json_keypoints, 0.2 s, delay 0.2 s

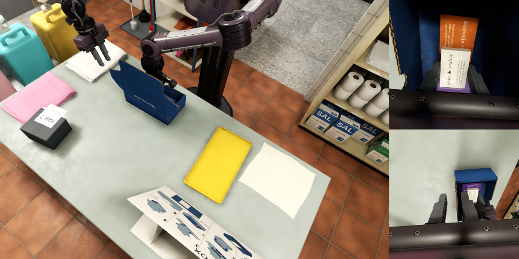R 568 -173 1075, -5 27 -96, -100 -6 3, 24. L 482 -6 893, 0 0 -100, 100 4 0, 44. Base. Camera 998 454 1749, -48 -23 -85, -55 83 9
{"right": {"points": [573.1, -206.1, 1190.7, 589.6, -171.8, 1074.8, 545.6, -174.7, 1076.1]}, "left": {"points": [482.6, -5.5, 1013.0, 514.3, -4.4, 892.9, 449.9, -6.7, 893.1]}, "base": [0.0, 0.0, 0.000]}

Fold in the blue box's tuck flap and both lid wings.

{"right": {"points": [573.2, -205.8, 1190.7, 589.7, -171.7, 1074.7, 545.7, -174.6, 1076.1]}, "left": {"points": [481.9, -5.9, 1012.9, 520.0, -4.5, 893.0, 444.6, -7.0, 892.8]}, "base": [-0.1, -0.1, 0.000]}
